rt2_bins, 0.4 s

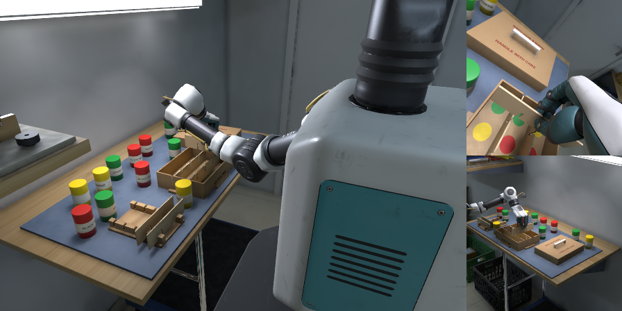R 508 -588 132, 0 -5 -100, -1 -100 5, 0, tips 16 39 124, 23 53 125, 7 52 125, -10 43 56, -22 42 51. Base. Camera 18 315 603, 34 -82 -46, -92 -39 1

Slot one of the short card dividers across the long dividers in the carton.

0 130 127 121 127 139 137 255 128 128 128 128 129 129 128 128 128 128 128 128 128 128 128 128 128 128
